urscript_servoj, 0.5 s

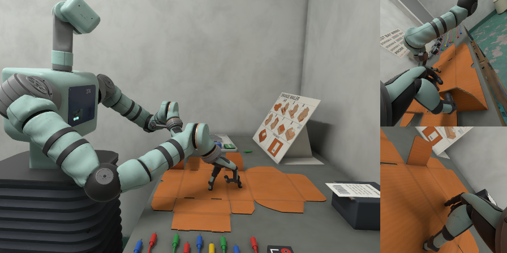R joints 51 22 -31 86 51 -91 55, 594 -80 11, 1 0 -100, 97 26 1, 60, tips 13 -11 102, 13 88 104, 5 37 63. L joints 40 41 -35 123 77 -79 27, 426 56 61, 9 -14 -99, -49 86 -16, 17, tips 17 -21 89, 14 -63 91, 5 -37 62. Torso joints 237. Base. Camera 541 -848 368, -8 98 -20, 100 8 0
servoj([0.8860, 0.3792, -0.5428, 1.4938, 0.8937, -1.5815, 0.9646]) # right
rq_move(64) # right
set_thumb([0.013, -0.011, 0.102]) # right
set_index([0.013, 0.088, 0.104]) # right
set_middle([0.005, 0.037, 0.063]) # right
servoj([0.6961, 0.7217, -0.6093, 2.1419, 1.3484, -1.3838, 0.4661]) # left
rq_move(202) # left
set_thumb([0.017, -0.021, 0.089]) # left
set_index([0.014, -0.063, 0.091]) # left
set_middle([0.005, -0.037, 0.062]) # left
set_torso([0.237])
set_base([0.000, 0.000, 0.0000])

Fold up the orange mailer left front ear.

servoj([0.8748, 0.3774, -0.5528, 1.4812, 0.8767, -1.5568, 0.9554]) # right
rq_move(109) # right
set_thumb([0.014, -0.005, 0.103]) # right
set_index([0.015, 0.074, 0.107]) # right
set_middle([0.005, 0.037, 0.062]) # right
servoj([0.6870, 0.5498, -0.7245, 2.0311, 1.1400, -1.3312, 0.4655]) # left
rq_move(182) # left
set_thumb([0.014, -0.014, 0.092]) # left
set_torso([0.236])
set_base([0.000, 0.000, 0.0005])
